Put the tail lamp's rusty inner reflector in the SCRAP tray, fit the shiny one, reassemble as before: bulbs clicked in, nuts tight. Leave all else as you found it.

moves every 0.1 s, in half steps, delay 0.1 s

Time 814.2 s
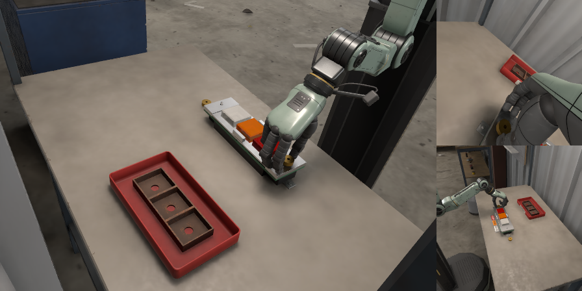C540 R550632395500600500422500437043t518520649i531583650m508583649r487548579e626596480

Rt504505500
R503500494t503507499
R506500482t501508499
R502500474t500509499
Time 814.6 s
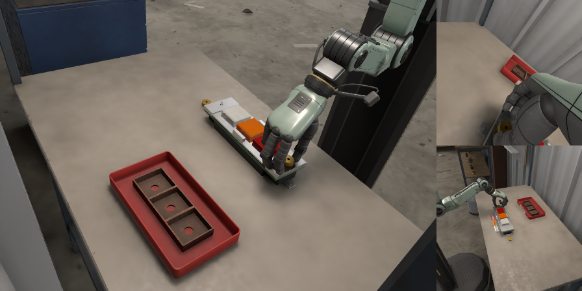C540 R550632394500600500422500437042t522522649i531583650m508583649r487548579e625596479

R492500473t499510499
R484500478t499511499
R475500486t498510498
R472498495t496508498
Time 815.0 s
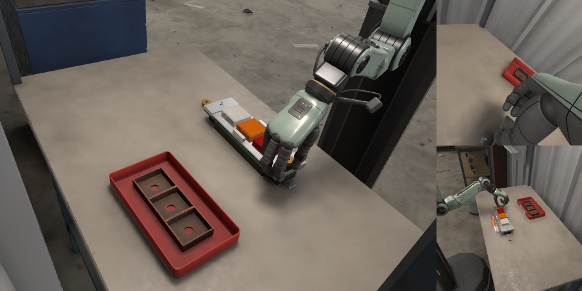C540 R548632389500600500422500438033t524530649i531583650m508583649r487548579e622597475

R473500508t495505499
R476500516t494502500
R486500525t495498500
R496500526t496496501
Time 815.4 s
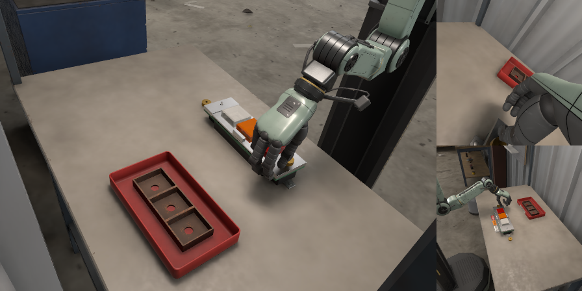C540 R543632391500600500422500438027t520537647i531583650m508583649r487548579e621597474

R506502527t497494501
R516502522t499492501
R525502516t500490502
R530502507t503488502
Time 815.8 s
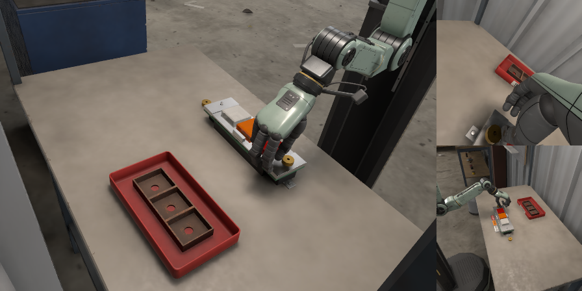C540 R545632396500600500422500438028t514536647i531583650m508583649r487548579e625596478

R531502495t505488502
R528502482t509491502
R518500474t510497501
R507500469t509502501
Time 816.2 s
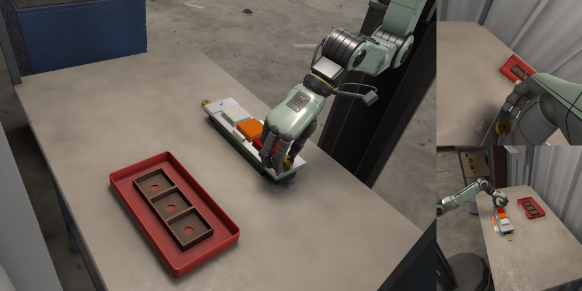C540 R550632394500600500422500437043t517520649i531583650m508583649r487548579e626596479

R493500471t507506500
R484500476t503508499
R477500486t500509499
R474500496t498509499
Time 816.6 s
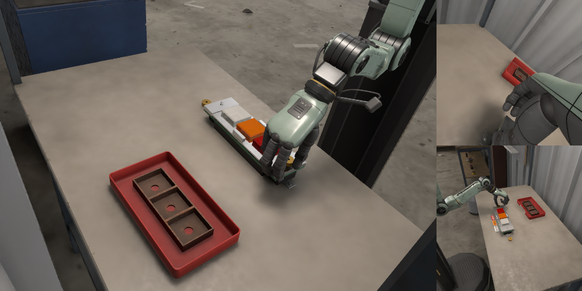C540 R549632389500600500422500437039t525525649i531583650m508583649r487548579e623597476

R473500506t496506499
R476500516t493505499
R484500525t492502499
R495502528t491498500
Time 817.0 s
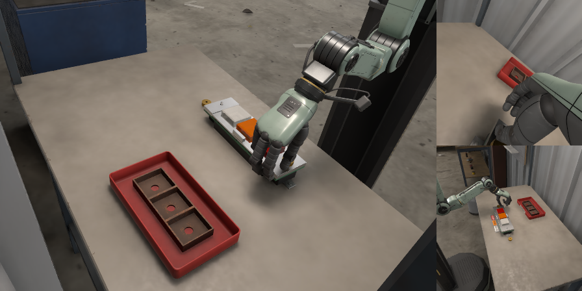C540 R543632391500600500422500438028t523536648i531583650m508583649r487548579e621597474

R505502529t493495501
R518502524t495492501
R524502518t497490502
R529504509t501488502
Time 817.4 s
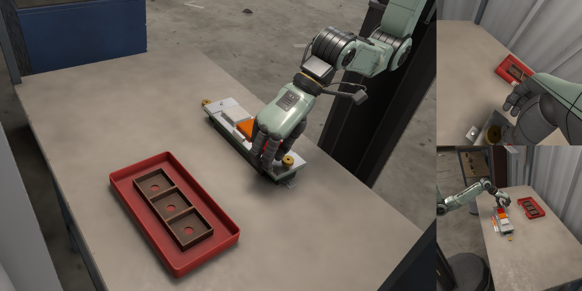C540 R545632396500600500422500438028t514536647i531583650m508583649r487548579e625596477

R530504497t503488502
R528502484t507491502
R518500474t510496501
R509500469t510501501
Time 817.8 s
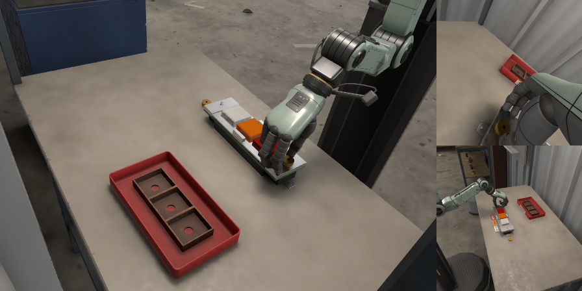C540 R550632395500600500422500437042t513521649i531583650m508583649r487548579e626596479

R495500469t510506500
R484500474t507510500
R477502486t502510499
R474502496t499511499
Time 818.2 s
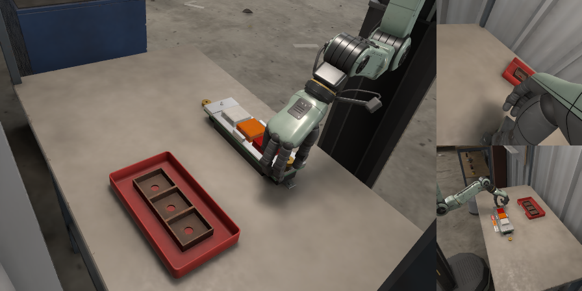C540 R548632389500600500422500438038t525525650i531583650m508583649r487548579e622597475

R475502506t497508499
R472502516t494507499
R467500527t491505499
R479500536t490500499
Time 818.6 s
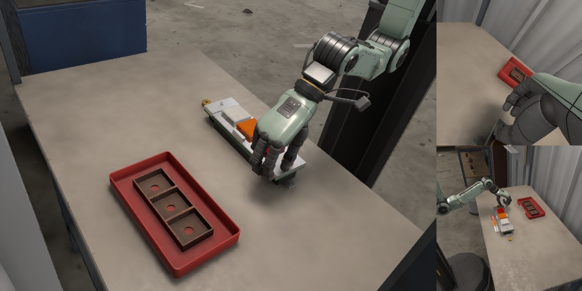C540 R542632392500600500422500438029t523534648i531583650m508583649r487548579e621597473

R500500540t496497500
R523500534t499495500
R538500524t501496501r500500501
R542500506
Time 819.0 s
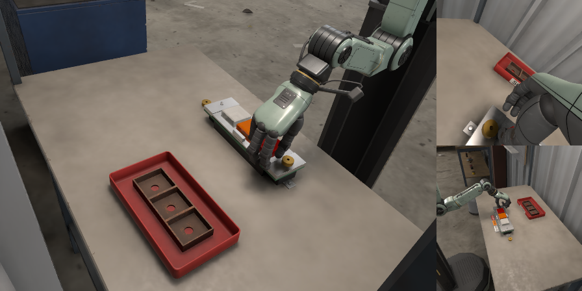C540 R544632398500600500422500438033t518531648i531583650m508583649r487548579e625596477

R541500490
R534502485
R519500494
R508500499500492500500
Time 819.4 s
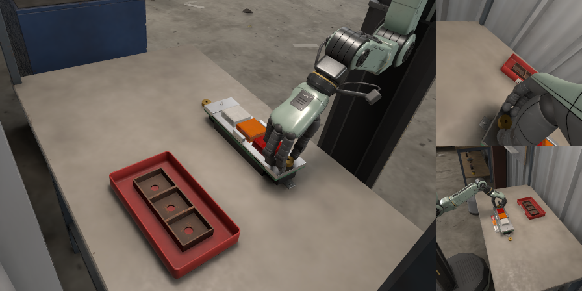C540 R552632397500600500422500438034t519529649i531583650m508583649r487548580e628596482

R502500500500474500500
R500500502500458500500
R498500502500450500500
R498500500500446500500
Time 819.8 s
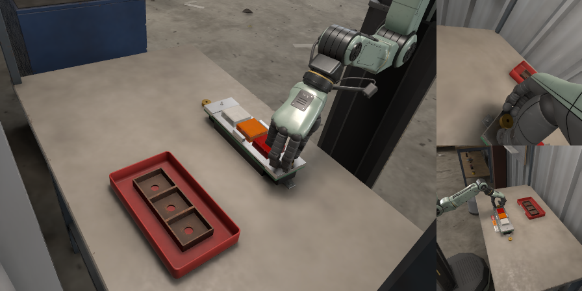C540 R553632398500600500438500421034t519529649i531583650m508583649r487548580e629596481

R498500500500442498500
R500500500500436498500
R498500500500434500500
R498500500500438500500
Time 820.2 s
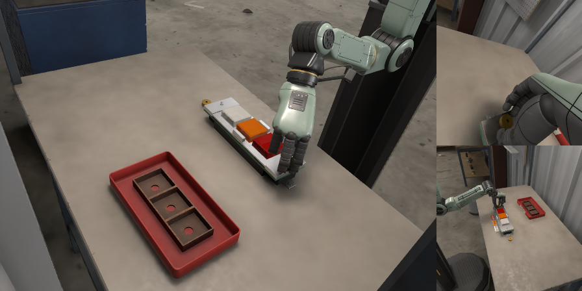C540 R552632397499600500486500401034t519529649i531583650m508583649r487548580e621597474

R500500502500448498500
R500500502500464498500
hold
R500500500
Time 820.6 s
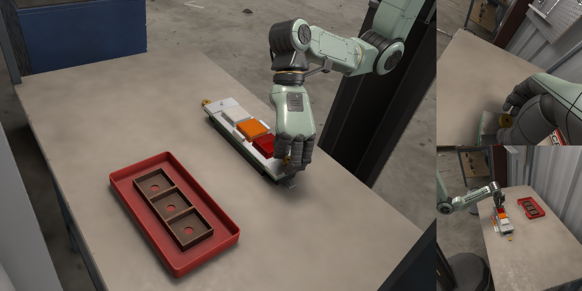C540 R552632397500600499513500401034t519529649i531583650m508583649r487548580e615596470

R500500500500500500500
R500500500
hold
Rt500504500i500498501m500497501
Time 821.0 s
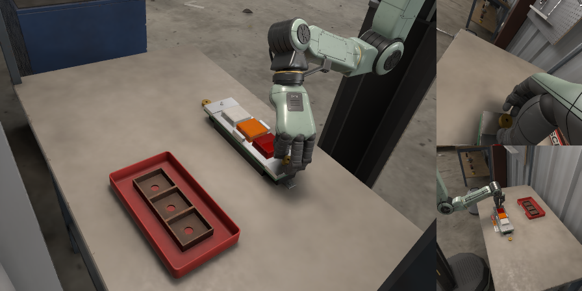C540 R552632398500600499514500401034t519529649i531583650m508583649r487548580e614596470

Rt500508500i500494501m500494501
Ri500491500m500491500
Rt500501500i500494500m500494500
Rt500499500i500495500m500494500
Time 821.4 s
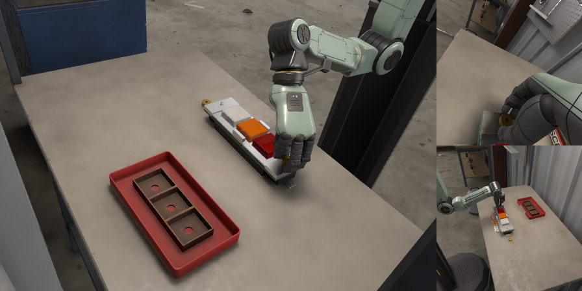C540 R552632398500600500513500401022t519534649i531576650m508576650r487548580e615596470

Rt501509498i499496499m500498499r500500499
Rt502520494i498492497m500494496r500500496
Rt503530490i498488495m499490494
R500500500500510500500r500500496
R500500498500526500500i498487495m499488495r500500497
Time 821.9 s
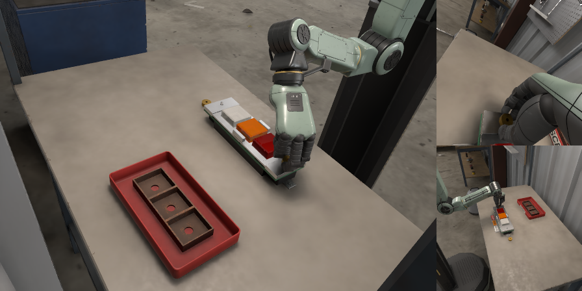C540 R552632398500600500510500401018t519537648i531574650m508574649r487549576e615596470

R500500498500544500500r500500497
R500500498500560500500r500500497
R500500498500566502500t506528490i498488496r500501497
R500498498500564502500
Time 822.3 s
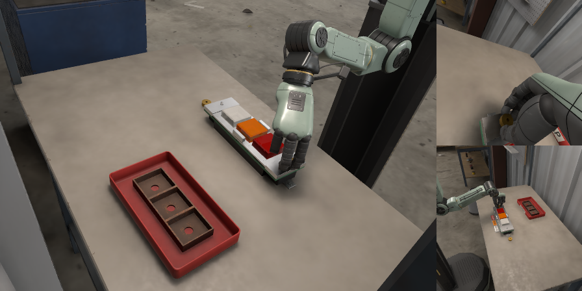C540 R553632398501600500476501403016t516537648i531572649m507574649r487549572e622597474

R498498498500562502500t508527490r500501497
R498498498498560502500
R498498498498558500500
R498498498500556500500t509526491r500501498
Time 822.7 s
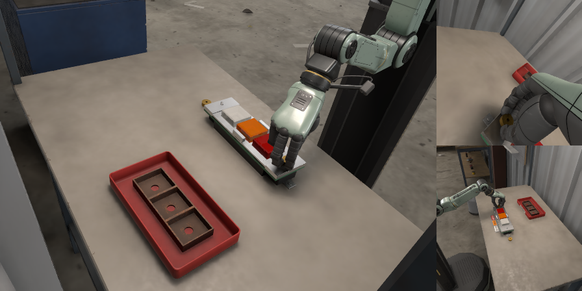C540 R553632398500600500431500427016t516538648i531572649m507574649r487550569e629596482

R498500498500558502500
R498500498500558502500
R498498498500558500500
R498500500502562498500
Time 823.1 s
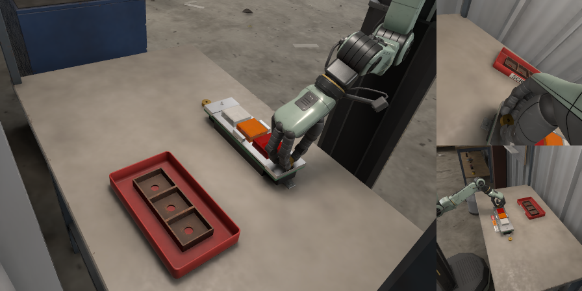C540 R553632397500600499409499458015t515538648i531571649m507574649r487551567e627596483

R498500500502568498500
R498500500502562500500t510527491r500501500
R498500500502550500500
R498498502500534500500t512527491m500486494
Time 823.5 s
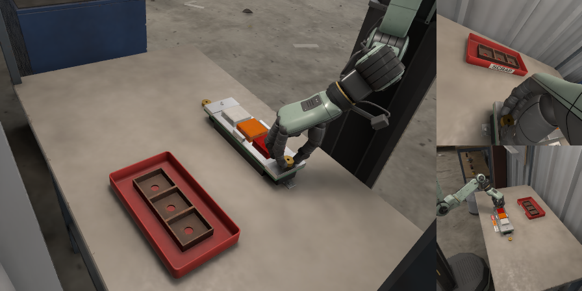C540 R553632397499600500400499506015t514538648i531570649m507575649r487552567e621597474

R498498502500516498500
hold
Rt514527491
Rt514526491m499486494
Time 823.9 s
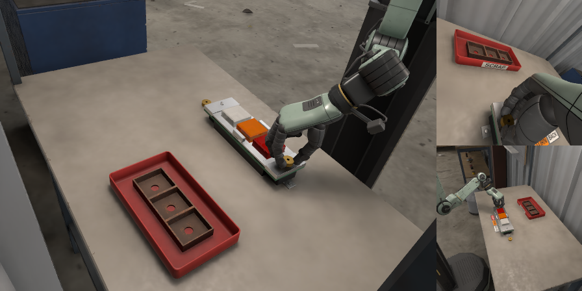C540 R553632397500600499401500512015t515538648i531570649m508575650r487552567e620597473

Rt507513497i498496499m500493498
Rt499500500i500499500m501500500
R500500502t499500500i500501500m500501500
Rt500500499
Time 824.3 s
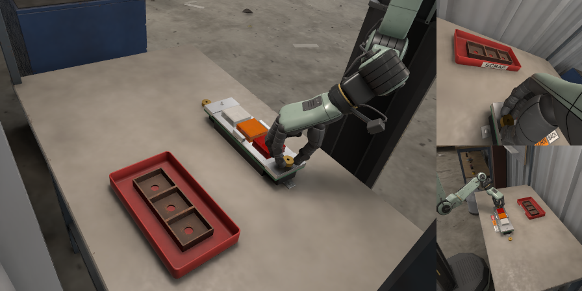C540 R552632397500600499401500512019t514536648i532572649m508576650r487552567e620597473

Rt500500499i500501500m500501500
Rt500499500i500501500m500501500
Rt501495500i500506500m500505500r500499501
R500500502t504491501i500512500m500509500r500498506
Rt504493501i499514500m500509500
Rt503497500i499507500m500509500r500499507
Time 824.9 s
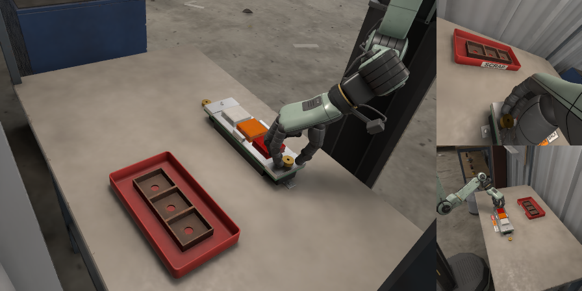C540 R553632397500600500401500512033t516529648i532581649m508580649r487550571e620597473

Rt502500500m500508501r500499506
Ri500498501m500507501r500499505
R498496502m500506501r500499503
R498484502i500499500m500506501r500500502
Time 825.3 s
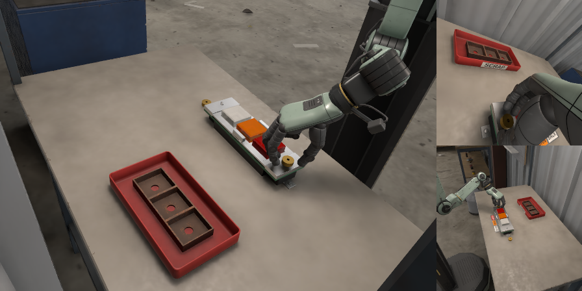C540 R553632397500600500401500512038t519528649i531585650m508585649r487549578e620597473

R488472517500494500500m500503501r500500501
R474466538500486500500m500498501
R465476557500478500500m500495500
R458490566500474500500
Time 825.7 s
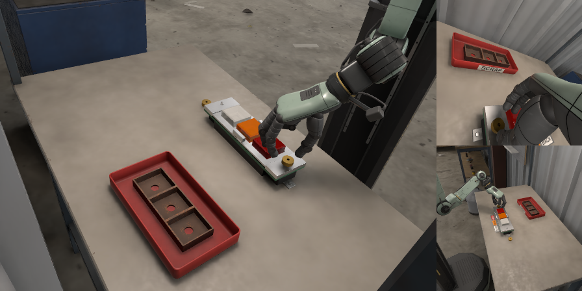C540 R549626403500600500400500505040t519528649i531584650m508589650r487548580e622597476

R454498568500474500500m500497499
R456500564500474502500
R458500560500476502500m500499500
R460500561502476502500
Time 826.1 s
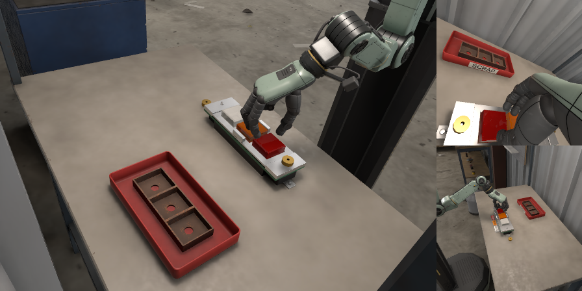C540 R540625415500600500401500487038t519528649i531584650m508585650r487548580e628596480

R458500560502476502500
R458500560500476502500
R458500562500476500500
R458500562502476500500
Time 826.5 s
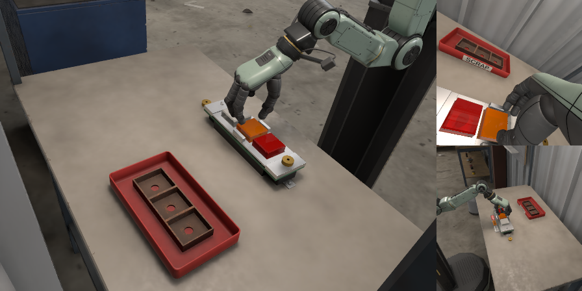C540 R530625430500600499406500467038t519528649i531584650m508585650r487548580e630596477

R456500562502476502500
R454500568500474502500
R451498572500472500500
R449500578502470500500
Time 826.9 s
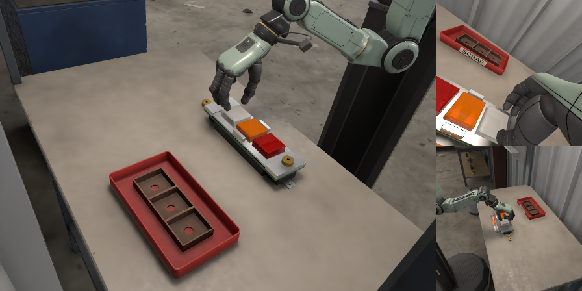C540 R521625443500600499413499451038t519528649i531584650m508585650r487548580e625597474

R444500581502468500500
R447508577502468500500
R456520566502472500500
R472534546502482500500
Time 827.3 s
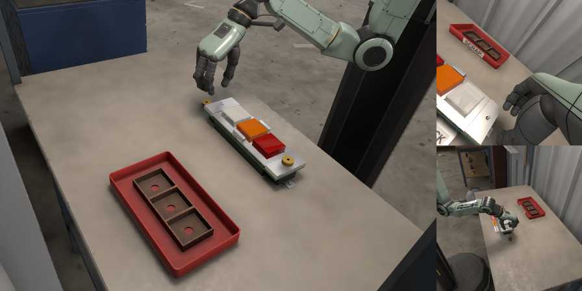C540 R508627462500600499429499430038t519528649i531584650m508585650r487548580e605596476

R488546521
R498548502
R502538498502500500500
R502524498
